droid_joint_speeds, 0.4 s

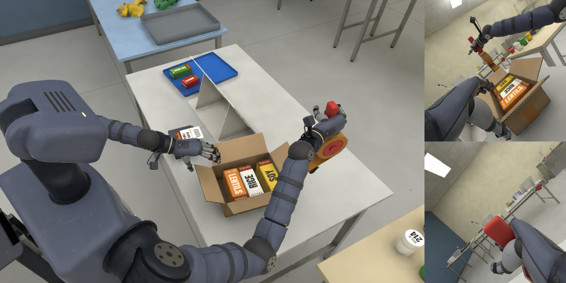R joints 45 15 -18 80 -7 -29 112, 797 -193 391, 79 61 -3, 61 -78 15, 6, tips -2 11 123, 20 34 74, 5 31 74, -8 22 71, -18 27 86. L joints 40 53 -66 129 20 -35 41, 458 54 172, 32 -34 -88, -61 64 -47, 96, tips 15 10 124, 21 -104 125, 4 -105 125, -13 -104 122, -28 -101 104. Torso joints 709. Base. Camera 28 -435 1024, 46 48 -75, 70 -72 -3

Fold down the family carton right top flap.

[-0.25, -0.04, 0.01, 0.63, -0.12, -0.40, 0.01, 0.95, 0.000, 0.000, 0.000, 0.000, 0.000, 0.000, 0.000, 0.000, 0.000, 0.000, 0.000, 0.000, 0.000, 0.000, 0.000, 0.35, -0.28, -0.11, -0.31, 0.31, -0.09, -0.14, 0.00, 0.000, 0.000, 0.000, 0.000, 0.000, 0.000, 0.000, 0.000, 0.000, 0.000, 0.000, 0.000, 0.000, 0.000, 0.000, 0.003, 0.000, 0.000, 0.000]
